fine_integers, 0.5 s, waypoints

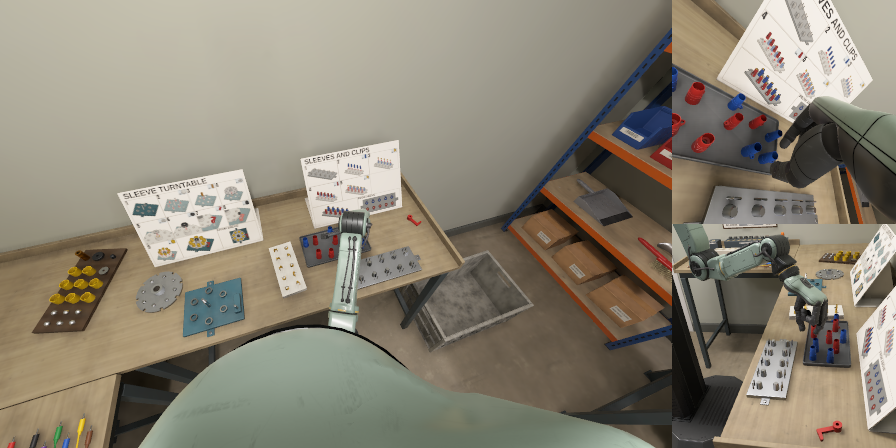R 603 -262 105, -7 -19 -98, 94 -34 0, 14, tips 20 33 149, 20 79 150, 8 52 90, -13 48 80. Base. Head -17 52. Camera 102 -22 884, 59 -18 -79, -29 -96 0
60329,-26214,10518,24622,17361,-2582,1407,1951,3261,14874,2031,7917,14991,799,5237,8954,-1347,4834,7985,0,0,0,-2980,9076

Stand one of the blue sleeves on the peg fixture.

66408,-29639,10289,20500,23518,30,1383,1909,3311,14846,1991,7976,14970,788,5231,8966,-1347,4847,8002,7,0,-3,-2976,9077
